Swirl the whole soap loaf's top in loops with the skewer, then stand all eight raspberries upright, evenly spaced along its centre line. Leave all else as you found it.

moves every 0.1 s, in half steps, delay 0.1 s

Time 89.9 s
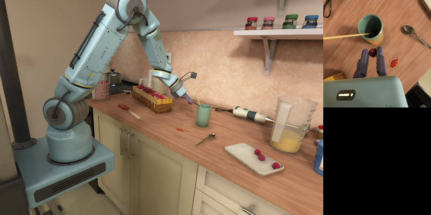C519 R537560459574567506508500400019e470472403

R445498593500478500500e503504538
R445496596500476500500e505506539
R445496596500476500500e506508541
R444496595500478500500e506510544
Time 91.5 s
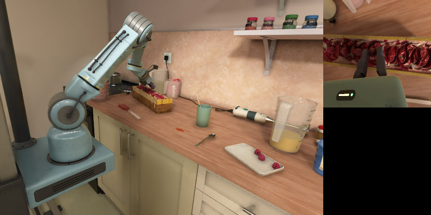C519 R490561537555568548566500425019e474485444

hold
R500500500500500500500
R503502500
R501510499
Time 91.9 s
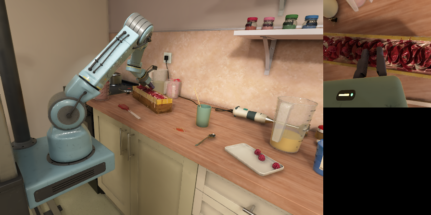C519 R489562538555568549567500426019e474485444

R500518497
R501522499
R500524500
R499520499
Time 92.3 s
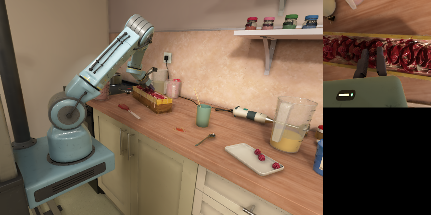C519 R490565538555568549567500426019e475487445

R500514500
R501506499
R501502499500500500510
R500500500500500500505
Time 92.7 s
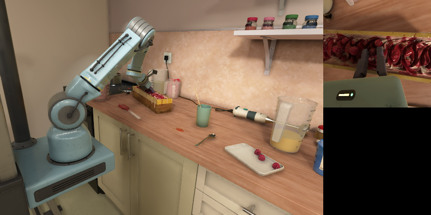C519 R490569538555568549567500426019e476488447

hold
R500500500
hold
hold
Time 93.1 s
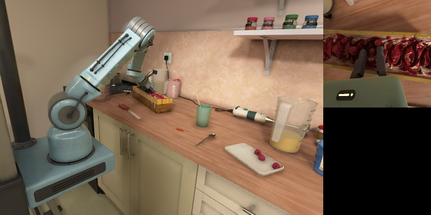C519 R490569538555568549567500426025e476488447

hold
R501482499
R508464491
R522460464500508500500e495474461
R538470437500514500500
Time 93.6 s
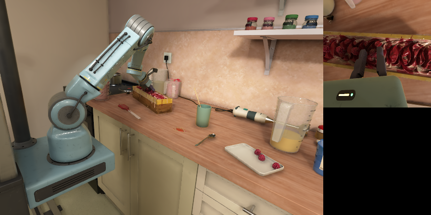C519 R490565537555568549567500426025e475486444

R550484418500518500500
R552496410500520500500
R555500407500522500500e499478445
R555500407500522500500e500482446
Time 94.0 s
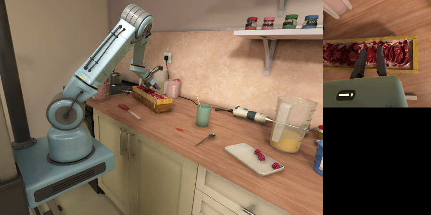C519 R500561520561568542557500418025e474479432

R555500410499522499500e495482449
R554500408499522499500e493484451
R554502408500522500500
R554500408500522500500
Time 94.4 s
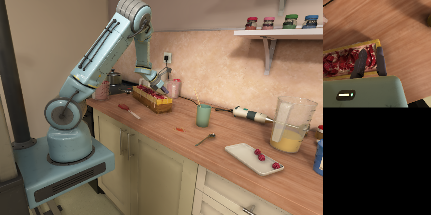C519 R512561499567567531542500409025e473475420

R554500408500522500500
R554500408500522500500e494490456
R555502407500522500500e496494456
R554500408500522500500e494494459
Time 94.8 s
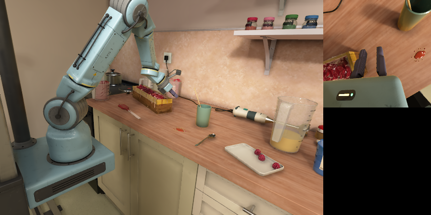C519 R524561479571567520526500404025e471472410

R552500407499522499500e494496462
R552500407499522499500e497498465
R554502408500520500500e501500466
R555502410500522500500e504502466
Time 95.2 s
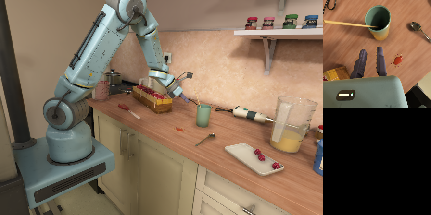C519 R536561458574567507510500400025e470471402

R558506409500522500500e510508468
R560508414500522500500e516512471
R561510415500522500500e521516473
R564514415500522500500e527520473
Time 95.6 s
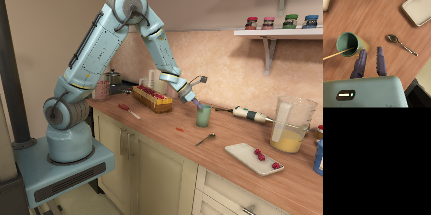C519 R549562438574567495493500400025e472473394

R567518418499522499500e533526473
R568520422499522499500e536532476
R569522425500522500500e539536478
R569524427500522500500e543538480
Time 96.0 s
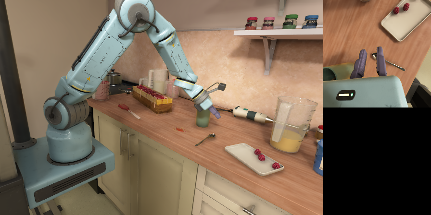C519 R564566419572567482477500403025e479479389

R572528430499522499500e547544484
R573532431499522499500
R568536434501520499500
R561536433501518499500
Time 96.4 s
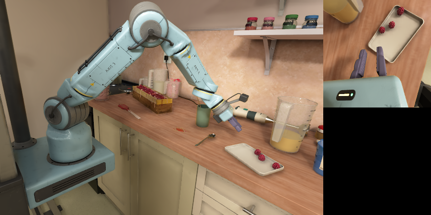C519 R579572403568567470460499408025e489488385

R544532446500514500500
R527522465499510499500e521530489
R511510485499506499500
hold
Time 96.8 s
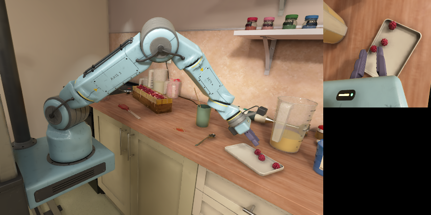C519 R589579391564567463450500413025e496497382

hold
R500500500
hold
hold
R504508501
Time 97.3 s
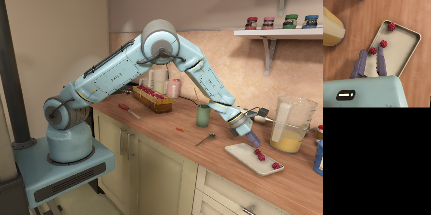C519 R590579391564567462449500414025e497498382

R510518501
R513526501
R510526501
R506522503
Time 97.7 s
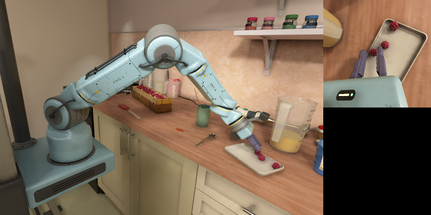C519 R592583391564567462449500414025e499501383

R501516501
R500508500
hold
hold
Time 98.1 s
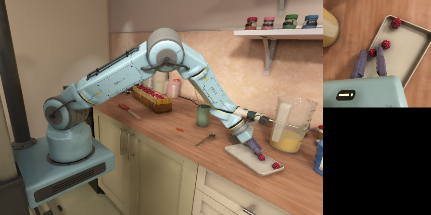C519 R592586391564566462449500414024e500503383

R500502500500500500493
hold
hold
R500502500500500500496
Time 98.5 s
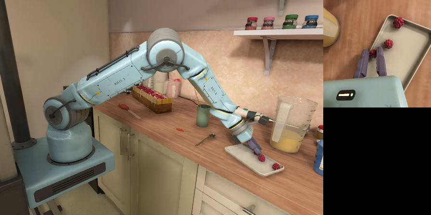C519 R592586391564566462449500414020e500503383

hold
hold
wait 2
R501482499
R499460501
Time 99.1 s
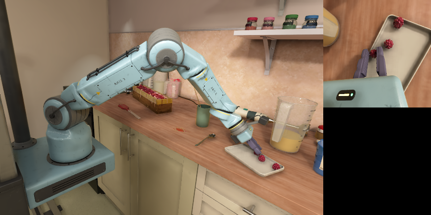C519 R592586391564566462449500414019e500503383

R485442516500496500500e473462497
R469440534501490501500
R452450553501484501500
R435466571500480500500
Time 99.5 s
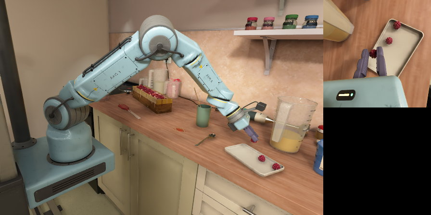C519 R587574396566567466454500411019e495495383

R429474578500478500500e457452518
R426474579500478500500e457456515
R429476576500478500500e460458517
R430476580499478501500e460462520
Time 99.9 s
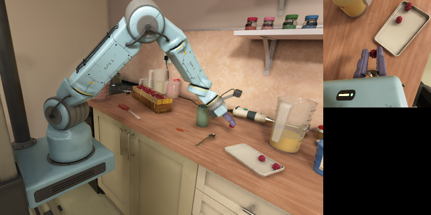C519 R572568413571566477469500405019e485484387

R432478581500478503500
R432478581501478501500
R430478583500478500500
R432482584500478500500e471476525
